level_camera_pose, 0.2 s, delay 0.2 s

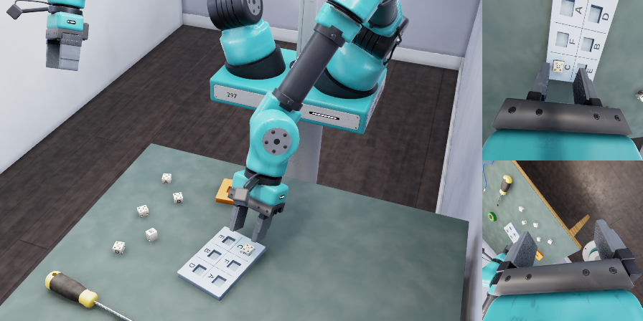R -388 529 1042, -12 86 -49, -55 36 75, 94. L 13 718 729, -24 91 -34, -82 0 58, 40. Camera 778, 0 61 80, 100 0 0
R403632510488586451445536575094 L503680432476591466418500558040

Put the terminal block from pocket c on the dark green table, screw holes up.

L503681431476591465418500558040
